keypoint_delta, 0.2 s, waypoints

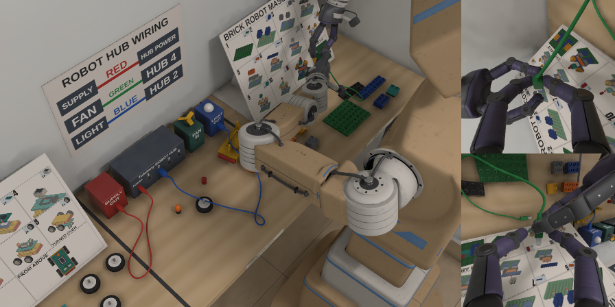R 256 959 1138, -24 92 -32, -71 -39 -59, 30, tips 0 -24 146, 0 23 147. L 261 967 1121, 21 26 94, -38 91 -17, 8, tips 0 12 145, 0 -12 146. Base. Camera 1152, 0 78 62, 100 1 0

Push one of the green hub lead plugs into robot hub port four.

R502490503498497497504501503t500500500i500500500 L500500500503493502497508499t500477487i500534479 B500500500
